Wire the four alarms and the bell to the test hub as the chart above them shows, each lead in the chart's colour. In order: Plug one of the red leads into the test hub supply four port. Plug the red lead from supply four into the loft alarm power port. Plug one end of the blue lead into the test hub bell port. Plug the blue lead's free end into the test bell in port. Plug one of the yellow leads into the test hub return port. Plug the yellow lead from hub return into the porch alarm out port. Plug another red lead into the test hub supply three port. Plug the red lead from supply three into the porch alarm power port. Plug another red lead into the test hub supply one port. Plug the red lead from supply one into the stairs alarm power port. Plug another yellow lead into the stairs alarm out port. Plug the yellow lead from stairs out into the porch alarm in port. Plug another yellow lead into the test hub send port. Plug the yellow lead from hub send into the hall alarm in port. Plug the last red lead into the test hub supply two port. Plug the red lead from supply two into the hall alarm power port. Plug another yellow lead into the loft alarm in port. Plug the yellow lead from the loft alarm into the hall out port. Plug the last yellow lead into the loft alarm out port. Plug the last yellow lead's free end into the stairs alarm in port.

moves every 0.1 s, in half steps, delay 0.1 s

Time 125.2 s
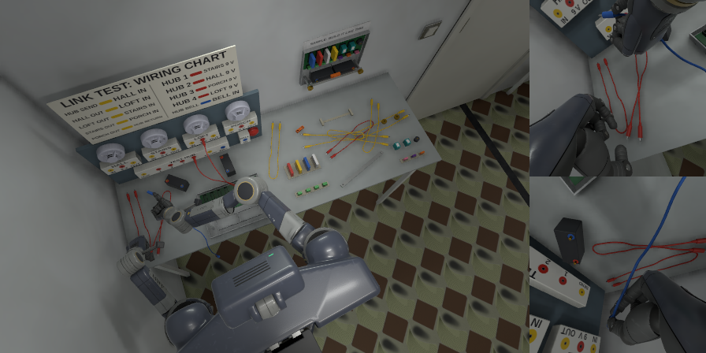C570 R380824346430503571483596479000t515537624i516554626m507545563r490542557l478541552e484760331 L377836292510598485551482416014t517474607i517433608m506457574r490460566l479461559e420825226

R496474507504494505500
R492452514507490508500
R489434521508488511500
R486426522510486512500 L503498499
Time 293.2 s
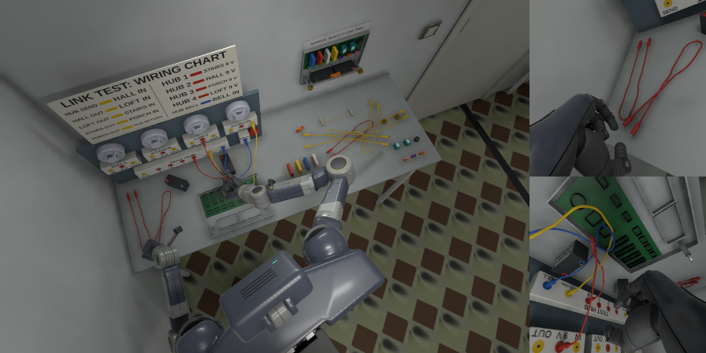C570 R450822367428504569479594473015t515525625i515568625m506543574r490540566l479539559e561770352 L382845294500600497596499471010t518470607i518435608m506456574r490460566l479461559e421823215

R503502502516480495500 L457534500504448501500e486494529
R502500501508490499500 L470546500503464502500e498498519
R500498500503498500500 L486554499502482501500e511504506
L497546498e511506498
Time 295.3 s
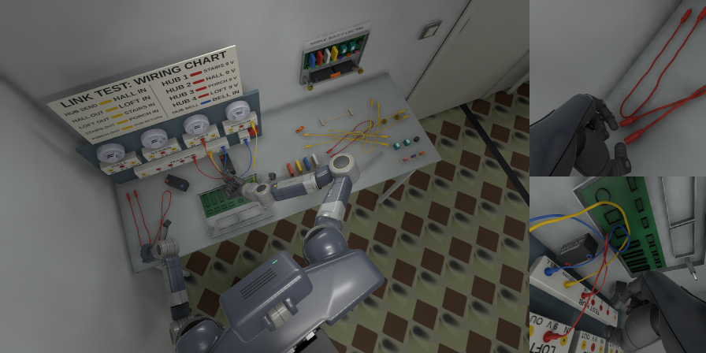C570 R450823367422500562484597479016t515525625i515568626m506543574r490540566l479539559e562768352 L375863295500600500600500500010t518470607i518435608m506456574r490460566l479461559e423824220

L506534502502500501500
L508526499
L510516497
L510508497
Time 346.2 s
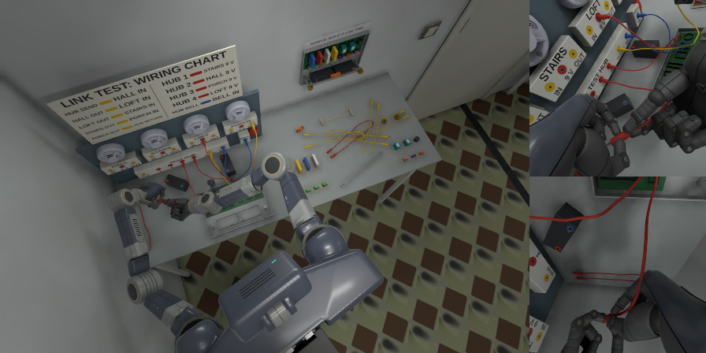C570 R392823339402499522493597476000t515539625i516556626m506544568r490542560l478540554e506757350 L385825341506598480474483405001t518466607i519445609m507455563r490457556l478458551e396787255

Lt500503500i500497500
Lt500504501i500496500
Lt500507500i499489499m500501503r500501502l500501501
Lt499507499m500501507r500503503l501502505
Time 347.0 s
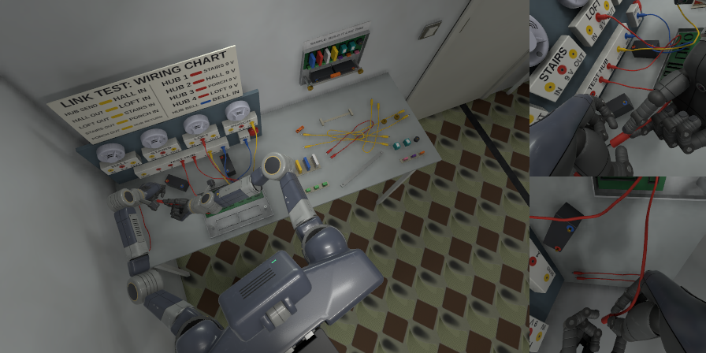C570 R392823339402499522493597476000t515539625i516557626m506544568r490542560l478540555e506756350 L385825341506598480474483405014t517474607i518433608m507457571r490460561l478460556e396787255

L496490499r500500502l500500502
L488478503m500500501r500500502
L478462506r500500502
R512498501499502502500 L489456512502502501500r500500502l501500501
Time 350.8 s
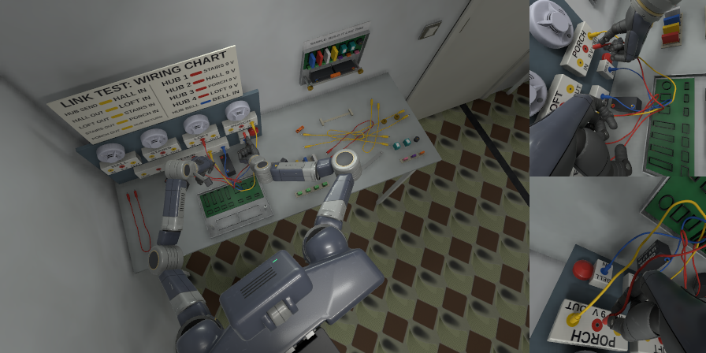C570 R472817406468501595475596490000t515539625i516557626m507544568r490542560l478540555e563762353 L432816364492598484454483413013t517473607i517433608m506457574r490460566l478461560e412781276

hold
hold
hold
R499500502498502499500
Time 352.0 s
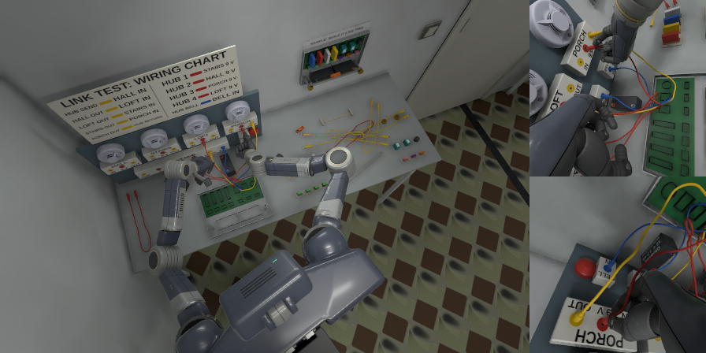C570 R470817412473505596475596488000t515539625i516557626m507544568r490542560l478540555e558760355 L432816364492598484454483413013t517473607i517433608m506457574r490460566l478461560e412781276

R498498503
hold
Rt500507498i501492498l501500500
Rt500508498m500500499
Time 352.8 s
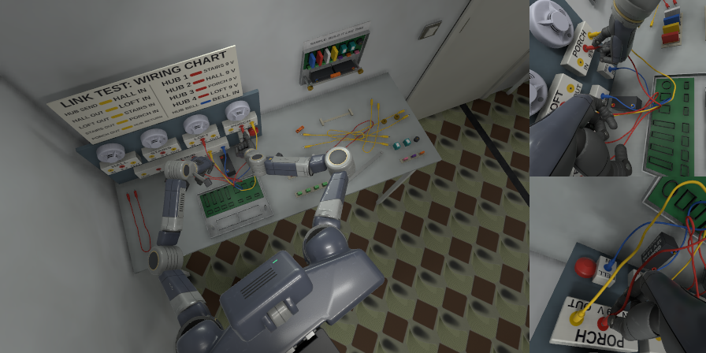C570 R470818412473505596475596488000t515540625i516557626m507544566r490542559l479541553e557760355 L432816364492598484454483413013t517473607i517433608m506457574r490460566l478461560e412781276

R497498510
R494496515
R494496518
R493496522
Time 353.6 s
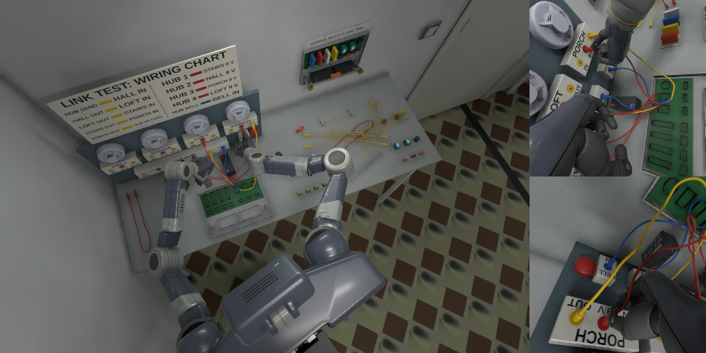C570 R469818413473506596475596487000t516542624i516559627m507544564r490543557l478541552e556760355 L432815363492599485454483413013t517473607i517433608m506457574r490460566l478461560e412780277

hold
R498496516
R501496508
R501498506
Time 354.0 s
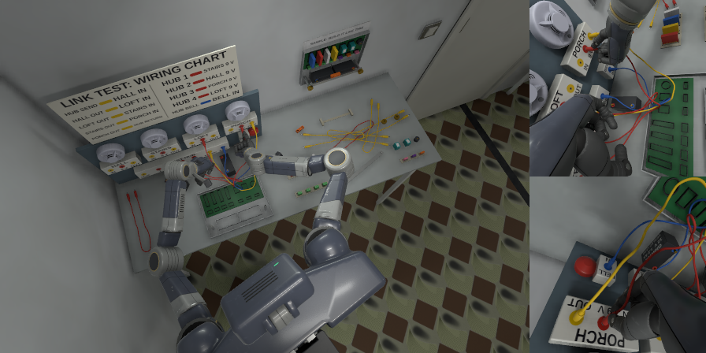C570 R469818413473505596475596488000t516542624i516559627m507544564r490543557l478541552e556760355 L432816363492599485454483413013t517473607i517433608m506457574r490460566l478461560e412780277

R500498503
hold
hold
R503496500
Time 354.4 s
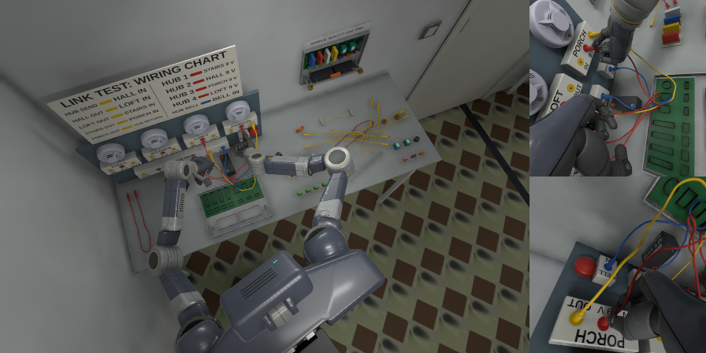C570 R469818413473505596475596488000t515542624i516558627m507544564r490543557l478541552e557761355 L432816364492598485454483413013t517473607i517433608m506457574r490460566l478461560e412780276

R505496496
R504496495
Rt500508498
R500496500t500505499i500492498m500500501l500500501
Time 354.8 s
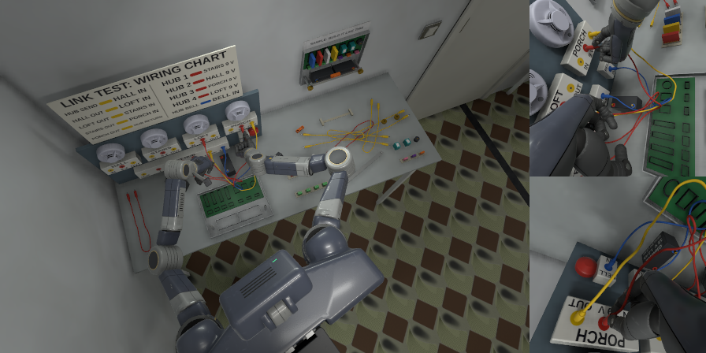C570 R470817413473505596475596488000t515541625i516558626m507544564r490543557l478541552e558760355 L432816364492598484454483413013t517473607i517433608m506457574r490460566l478461560e412781276

R499496502m500500502r500499502l500499502
R497496508t500506498m500500503
R495496514t500507498i501491497
R494494518t501508498i502490497
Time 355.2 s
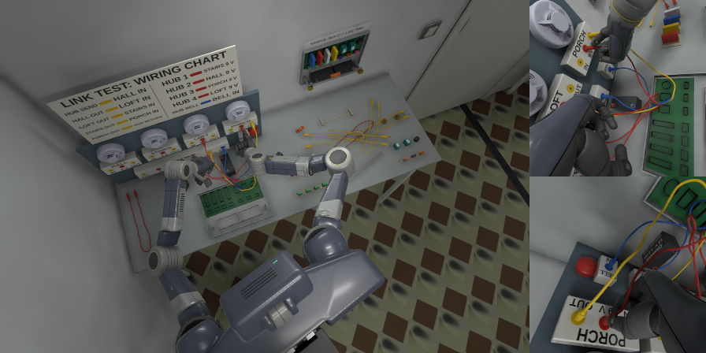C570 R470817413473505596475596488000t515541625i516558627m507544566r490542559l478540554e557760355 L432816364492598485454483413013t517473607i517433608m506457574r490460566l478461560e412781276

R493494522
R492494524t501509497i502489497m500500499r500500499l501500499
R493498520t501510496i502488496m500500498
R496496519t500510497i501489497
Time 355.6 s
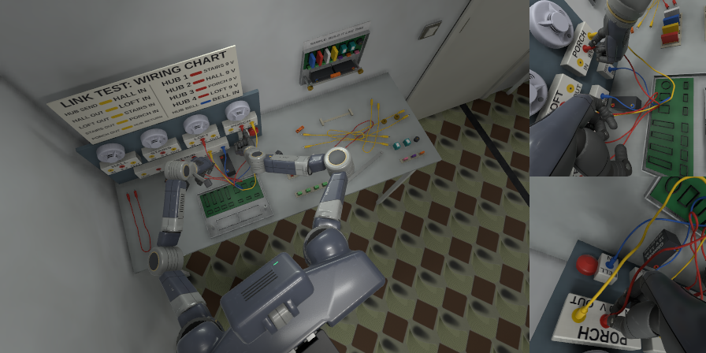C570 R469817415473506596475596487000t515540625i516557627m507544566r490542559l479540553e556760355 L432816363492599485454483413013t517473607i517433608m506457574r490460566l478461560e412780276

hold
Rr499501499l500501500
hold
L499502502
hold
R496498519
R497500510
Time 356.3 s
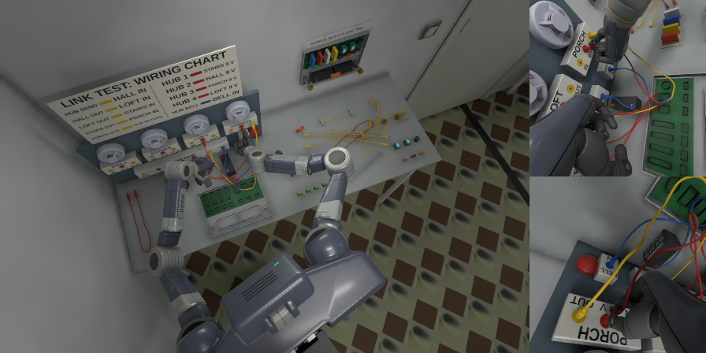C570 R469817415473506596475596487000t515540625i516556627m507544565r490542558l478541553e556760355 L432816363492599485454483413013t517473607i517433608m506457574r490460566l478461560e412780277

R500502500
R500504497t501512496i502489496
R499502494
Ri502489496m500500499r500500499l500500499
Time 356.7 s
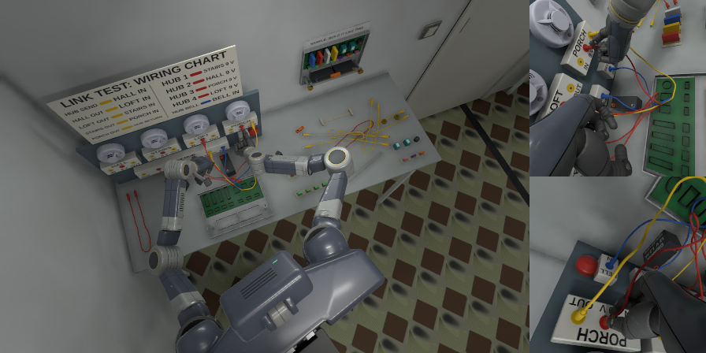C570 R469817414473505596475596488000t515539626i516556626m507544565r490542558l478541553e557761355 L432816364492598484454483413013t517473607i517433608m506457574r490460566l478461560e412780277

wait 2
Rt501511497i502490497
Rt501510497i501492497
Rt500504498i500497498m500500502r500500502l501500501
Rt500494499i499506499m500499506r500499504l501498503
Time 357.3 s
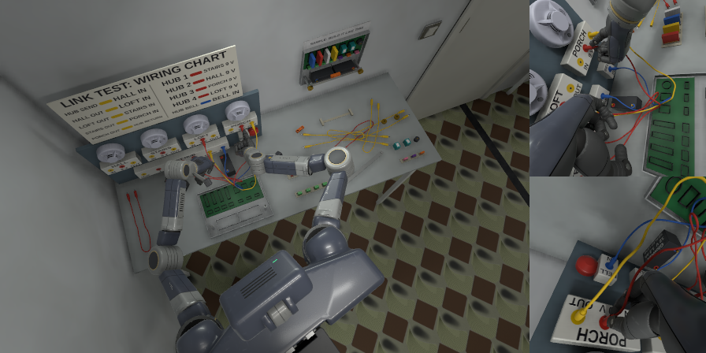C570 R469817414473505596475596488000t515539626i516556626m507544564r490542557l478541552e557761355 L432816364492598484454483413013t517473607i517433608m506457574r490460566l478461560e412781276

Rt500488499i499511499m500498507r500498507l501498506
Rt500487499i499512500m499500507
Ri499511500m499500505r500499505l500500504
Rt500496500i499507500m500500502r500500502l500500502
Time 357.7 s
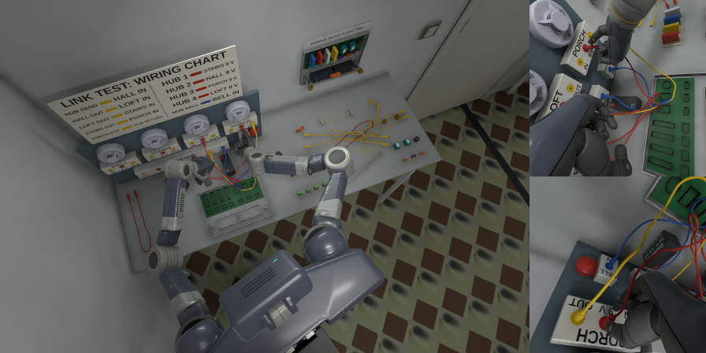C570 R469818414473505596475596488013t515527624i515567625m506543572r490540564l479539558e557761355 L432816364492598484454483413013t517473607i517433608m506457574r490460566l478461560e412781276

Rm500500501r500500502
R501498496i500501500 L499498494
R502498487i500497500 L490498487
R504498475 L478500479
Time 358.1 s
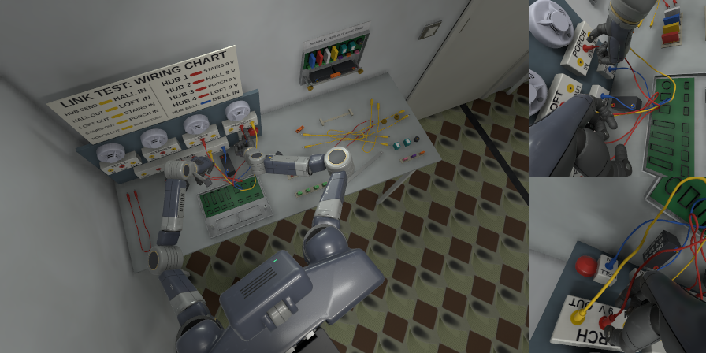C570 R469818414473505596475596488018t515525624i515572625m506543574r490540566l478539559e557761355 L432816364492598484454483413013t517473607i517433608m506457574r490460566l478461560e412781276

R504494458 L462500467500502500500
R507490440 L451500459
R511484426500498500500i500499500 L458498463
R517478418500492500500e526488492 L472498474
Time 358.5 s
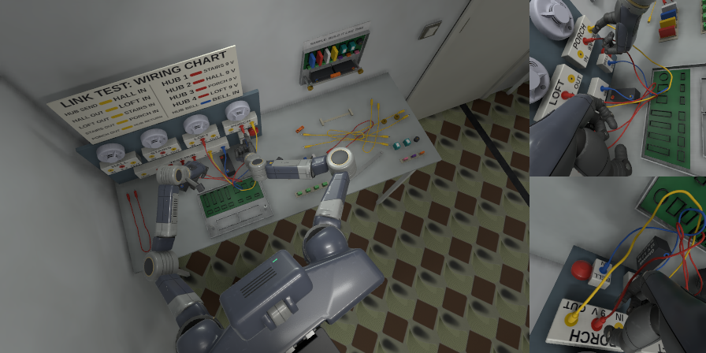C570 R471816403472505596475596488016t515525624i515569625m506543574r490540566l478539559e561761354 L423816357492598485453483413013t517473607i517433608m506457574r490460566l478461560e406784269

R529478417503478500500e553478482 L486498485
R541482416504460501500e584472465
R547486417505448504500e608464446
R547488423505442504500
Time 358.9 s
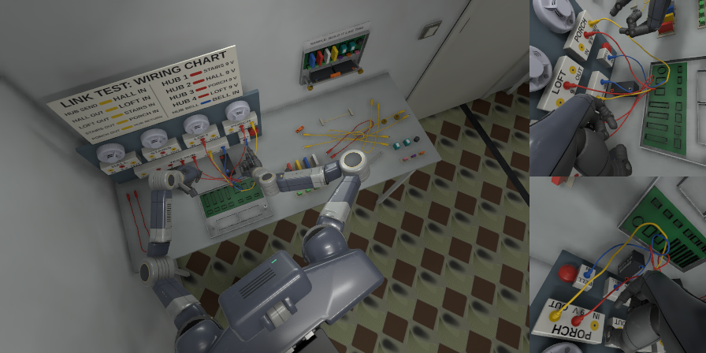C570 R475813387457504590478596485016t515525624i515569625m506543574r490540566l478539559e572757350 L420816355492598484453483414013t517473607i517433608m506457574r490460566l478461560e405785268

R538494439504452501500
R523496460503470500500 L500500497
R507498480502484501500
hold
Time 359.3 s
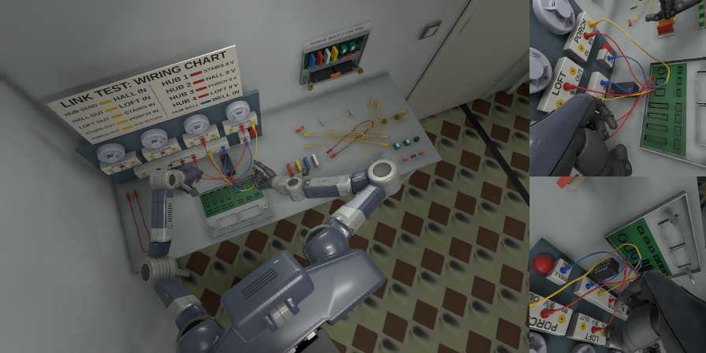C570 R483811373428501570482596481016t515525624i515569625m506543574r490540566l478539559e590748337 L421816355492598484453483413013t517473607i517433608m506457574r490460566l478461560e405784268

R501500498
hold
hold
hold
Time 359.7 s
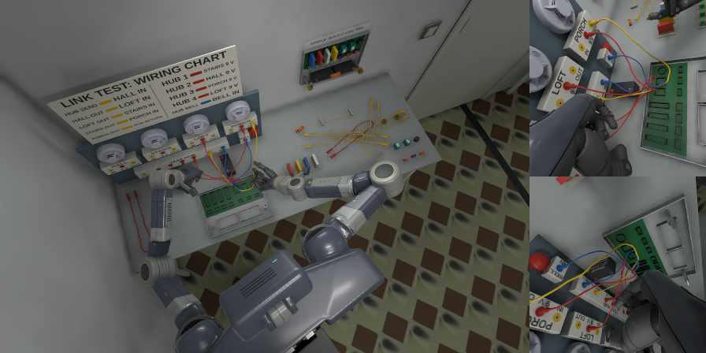C570 R483811373427500569482596481016t515525624i515569625m506543574r490540566l478539559e590748336 L420816355492598484453482414013t517473607i517433608m506457574r490460566l478461560e405784268

B500500505
B499501518
B498502536
B498503550
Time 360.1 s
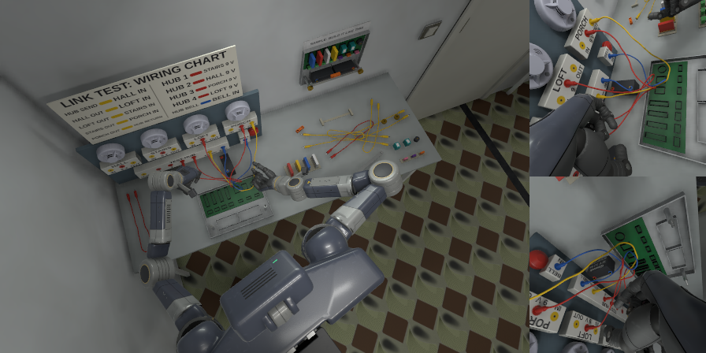C570 R478811372425500566482596480016t515525624i515569625m506543574r490540566l478539559e585748340 L416816352492598484456482412013t517473607i517433608m506457574r490460566l478461560e403784262

B497503558
B497503558
B498503551
B498502537
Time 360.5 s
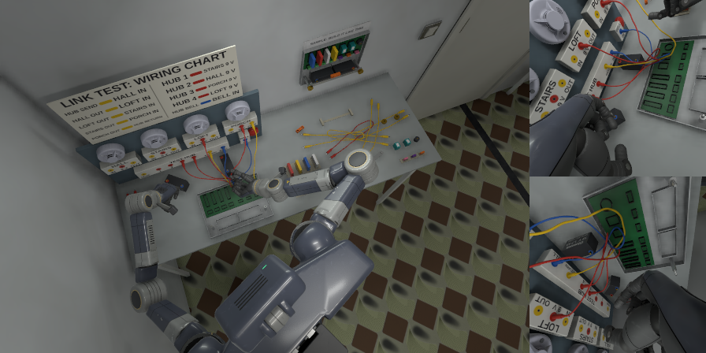C570 R454811362415500552486596477016t515525624i515569625m506543574r490540566l478539559e565748350 L397816331496598483472483406013t517473607i517433608m506457574r490460566l478461560e400784242

R503500500 B499501519
hold
hold
hold
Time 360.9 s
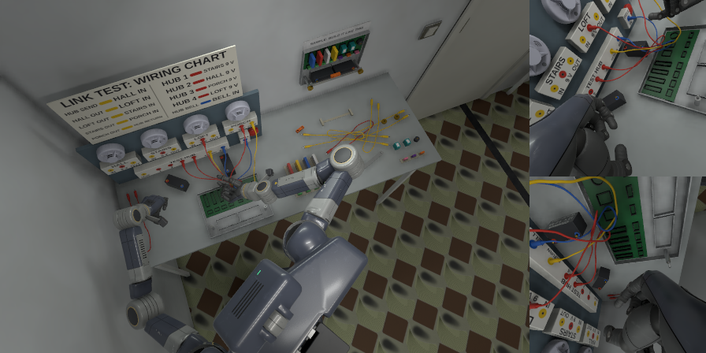C570 R448811359412500548487596477016t515525624i515569625m506543574r490540566l478539559e561748351 L392816325496599483477483404013t517473607i517433608m506457574r490460566l478461560e400784238

hold
hold
R490496503 L490508485503492500500t500498500i500502500
R478496515 L479522473504480502500t500498499i500502499l500500499
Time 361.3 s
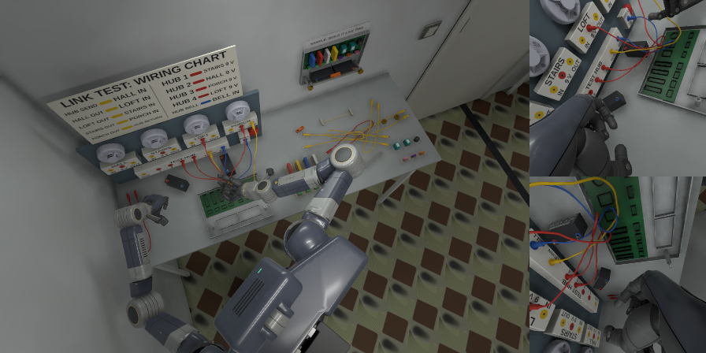C570 R448811359412500548487596477016t515525624i515569625m506543574r490540566l478539559e561748351 L392816326496598483477482404013t517473607i517433608m506457574r490460566l478461560e400784238

R461496528 L459540458506466501500t501494497i501506497m500500498r500499498l501499498
R450496537502500499500 L444554442508452501500t500499499i500502499m500499500r500499500l501500500
R457494529 L437562433510446503500t500495498i501506498m500500498r500500498l500500499
R472494517 L435564431511444504500t500503501i500499501m500500501r500500501l500500501
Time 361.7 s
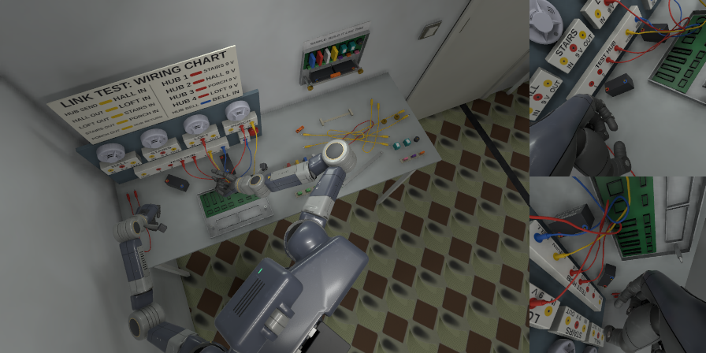C570 R439811366412500548488597477016t515525624i515569625m506543574r490540566l478539559e550745356 L382826316500599488507488401008t518469605i518437606m506457573r490459565l479461559e400797222

R489496509 L437564430511442504500t500502501i500498501
L438564432511444504500m500500502e533550438
L443566438510448503500
L448568444508454504500
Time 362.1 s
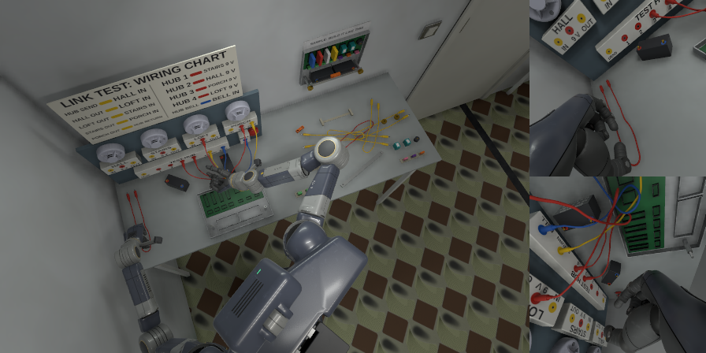C570 R436810368412500548488597477016t515525624i515569625m506543574r490540566l478539559e548744356 L368841301501600496548496413010t518470606i518436607m506457574r490459566l479461560e408809209

R500500497 L465570462505468503500
L481568479503484500500
L493552491501494502500
L499532496
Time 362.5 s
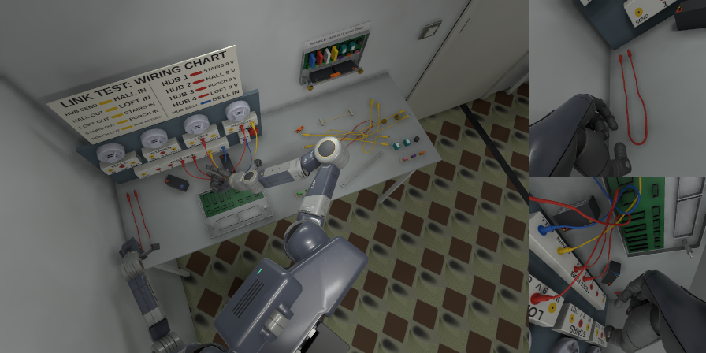C570 R436810368412500548488597477016t515525624i515569625m506543574r490540566l478539559e548744356 L361856295501600500565500424010t518471606i518435607m506457574r490459566l479461560e414815206

L503516498
L502504499500500500500
hold
hold
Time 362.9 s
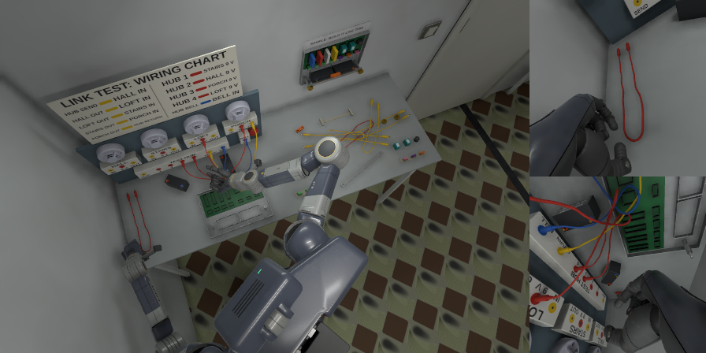C570 R436810368412500548488597477016t515525624i515569625m506543574r490540566l478539559e548744356 L361859295500600500566500424010t518471606i518435607m506457574r490459566l479461560e415816206

hold
hold
R502498499 L502498499
hold
L502498499
R502500499
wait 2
L503508500
L504518502
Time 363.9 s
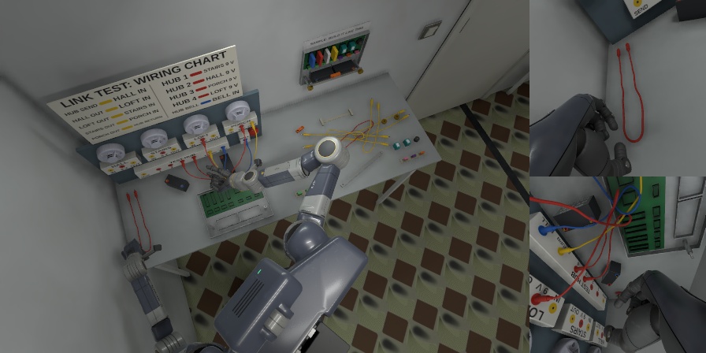C570 R436810368412500548488597477016t515525624i515569625m506543574r490540566l478539559e548744356 L361860295500600500566500424010t518471606i518435607m506457574r490459566l479461560e415816206

L505530503
L508540504
L507540502
L503534500
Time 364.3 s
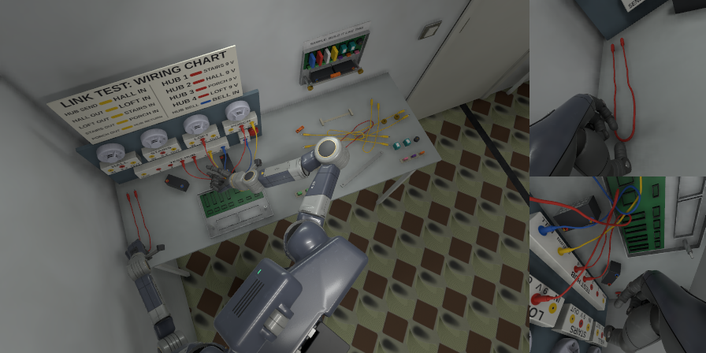C570 R436810368412500548488597477016t515525624i515569625m506543574r490540566l478539559e548744356 L362867296500600500565500424010t518471606i518435607m506457574r490459566l479461560e416817207

L502522499e495498504
L502514499
L500506497
hold
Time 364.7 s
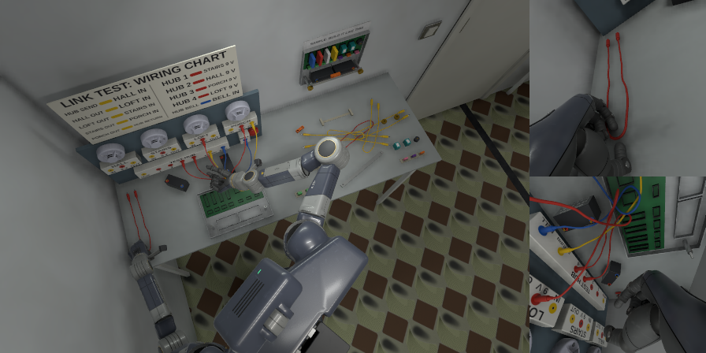C570 R436810368412500548488597477016t515525624i515569625m506543574r490540566l478539559e548744356 L362872296500600500566500425010t518471606i518435607m506457574r490459566l479461560e417817207

hold
hold
L502500499
L502502499
L500502497
L500502497i499500501
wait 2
R500498497 Lt500495501i500504501
hold
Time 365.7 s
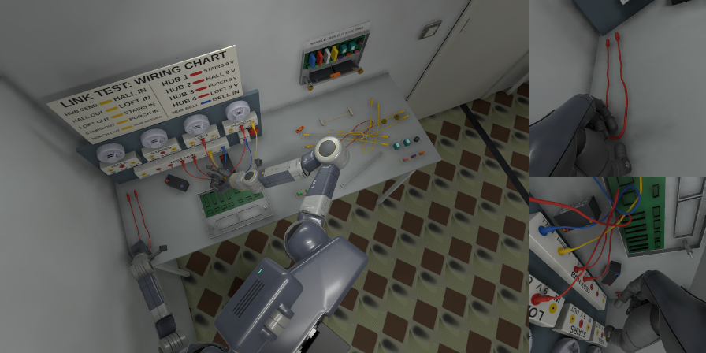C570 R436810368412500548488597477016t515525624i515569625m506543574r490540566l478539559e548744356 L362872296500600501566500424009t518471606i518436607m506457574r490459566l479461560e417817207

Lt500496500i501504500
Lt500498500i501505500
hold
Lt500499500i500504501
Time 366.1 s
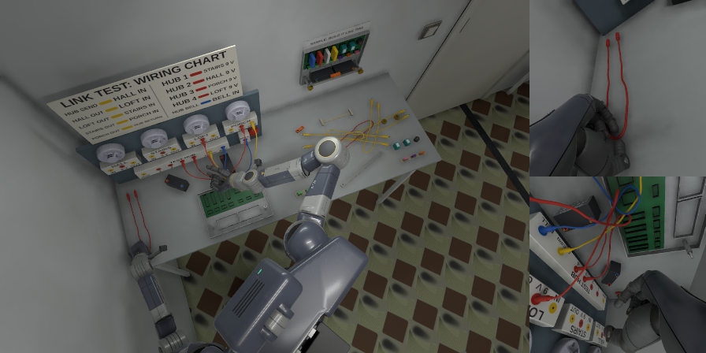C570 R436810368412500548488597477016t515525624i515569625m506543574r490540566l478539559e548744356 L362872296500600501566501424002t518466606i519441607m506457574r490459566l479461560e417817207

Lt500498500i500504501
Lt500497500i500504500
Lt500497500i501505500
Lt500497500
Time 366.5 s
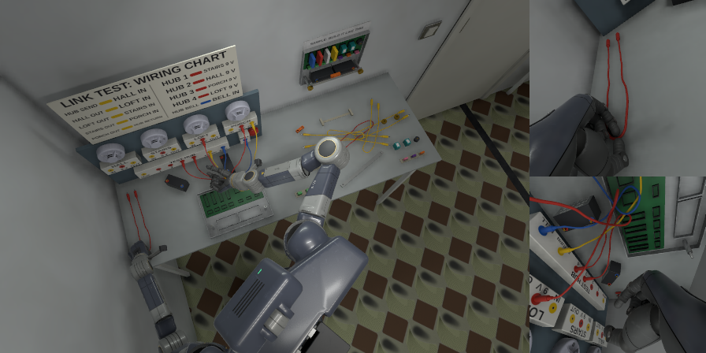C570 R436810368412500548488597477016t515525624i515569625m506543574r490540566l478539559e548744356 L362872296500600501566501425000t518464607i519445608m506457574r490459566l479461560e417817207

Lt500496500i500503500
Lt500496500i500504500
Lt500495499i500504499
Lt500498498i500503499
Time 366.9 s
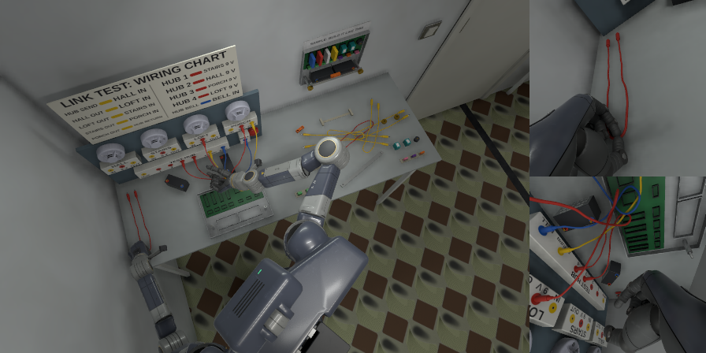C570 R436810368412500548488597477016t515525624i515569625m506543574r490540566l478539559e548744356 L362871296500600501566501424000t517461607i519448609m506457574r490459566l479461560e417817207

Lt501492495i502508495m500500498r500500498l500500498
Lt502487492i503512492m500500497r500500497
L503502498t502485491i502513491m500500497l501500497
L503496498m500500497r500500497
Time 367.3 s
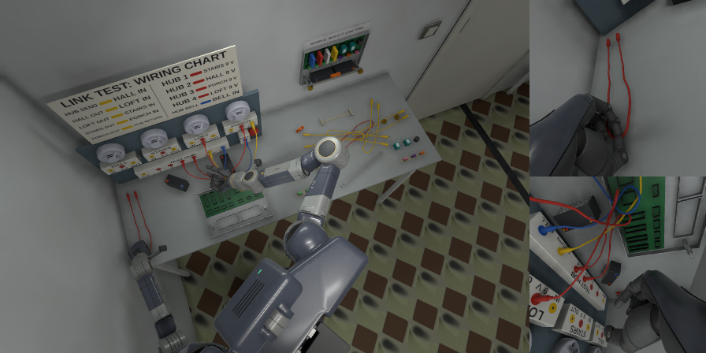C570 R436810368412500548488597477016t515525624i515569625m506543574r490540566l478539559e548744356 L362872296500600501566500425000t518461607i520448608m506457572r490459563l479461557e417817207

L502482499497492500500m500500497r500500497l501499498
L502462499500480500500m500500497l500500498
L500444500501466502500m500500497r500500497l500500498
L500434500500450500500m500500497l500500498
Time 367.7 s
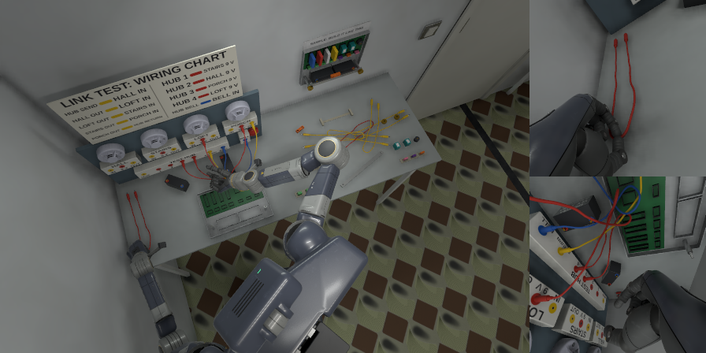C570 R436810368412500548488597477016t515525624i515569625m506543574r490540566l478539559e548744356 L362866296500600500573500432000t518461607i519448608m506457568r490460561l479460555e417817208

L501438502500450500500m500500497r500499497l500499498
L500456500500464500500m500500497l500499498
L500474500500480500500r500499498l500499498
L502488499500492500500m500499498
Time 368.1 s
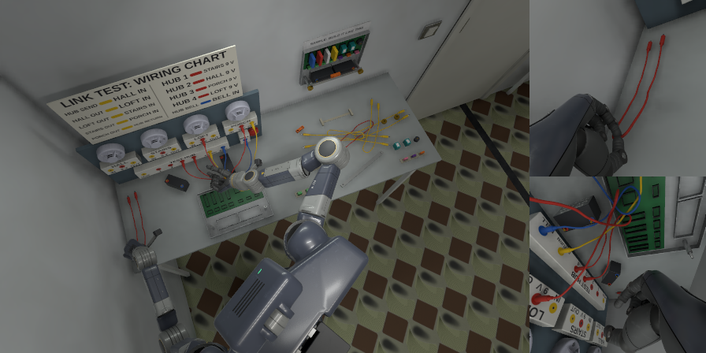C570 R436810368412500548488597477016t515525624i515569625m506543574r490540566l478539559e548744356 L362855297500600500591500458000t517461607i519448608m506457565r490459558l479459553e417816213

Lr499499499l500499499
Lm500499499r499499499l500499499
Lm500499499
Lr500499499
L500494500500498500500
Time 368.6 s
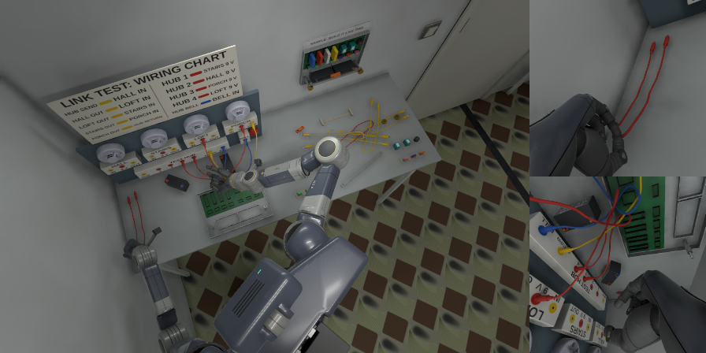C570 R436810368412500548488597477016t515525624i515569625m506543574r490540566l478539559e548744356 L362854297500600500591500460000t517461607i519448608m506455563r490458556l478458551e416816213

L499486506500494500500
L498470514500490500500
L496452524500484500500e470470536
L494440531498478501500
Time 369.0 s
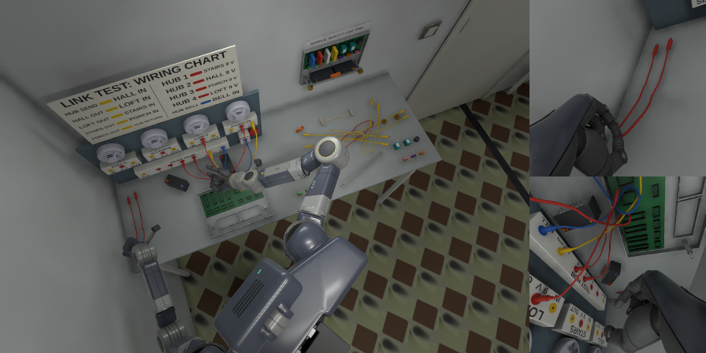C570 R436810368412500548488597477016t515525624i515569625m506543574r490540566l478539559e548744356 L361850299500600500594500465000t517461607i519448608m506455562r490457556l478458551e413812218

L493434533498476501500
L496432534500476500500
L495430532500476500500
L495432532500478500500
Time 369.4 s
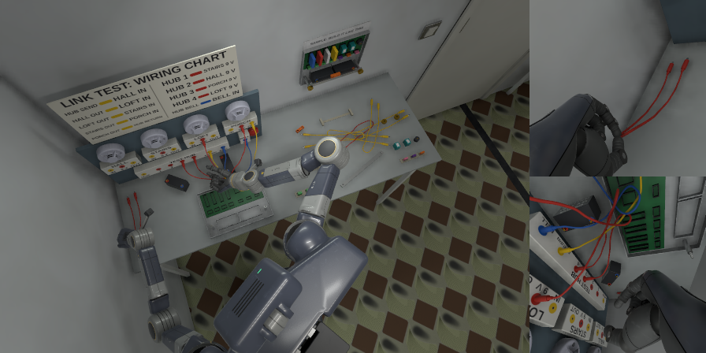C570 R436810368412500548488597477016t515525624i515569625m506543574r490540566l478539559e548744356 L360835307500600500598500483000t517461607i519448608m506455562r490457556l478458551e408803230

L493432533500478500500
L495438532501480502500
L497446528504484505500
L497458525506490508500
